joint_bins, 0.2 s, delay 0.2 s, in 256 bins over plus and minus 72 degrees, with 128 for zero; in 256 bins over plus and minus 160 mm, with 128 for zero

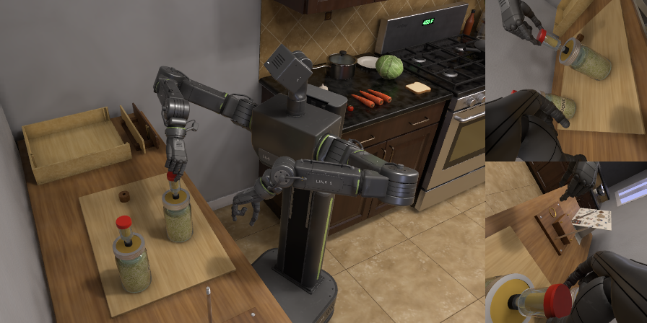R joints 128 56 -105 117 100 -57 -10, 488 -152 1180, 34 -17 -93, 41 91 -2, 24, tips 12 13 104, 13 62 105, 5 37 56, -8 35 49, -18 34 45. L joints 126 54 -109 121 100 -50 -9, 471 120 1143, 31 11 -95, -33 94 0, 24, tips 13 -14 104, 13 -65 106, 6 -36 62, -8 -34 55, -18 -33 50. Torso joints 735. Camera 1142 681 2004, -61 -52 -60, -65 76 1

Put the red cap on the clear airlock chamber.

128 128 128 128 128 128 128 70 128 123 128 128 132 129 128 128 128 128 128 128 128 128 128 128 128 128 128 128 128 128 77 128 128 128 128 128 128 128 128 128 128 128 128 128 128 128 128
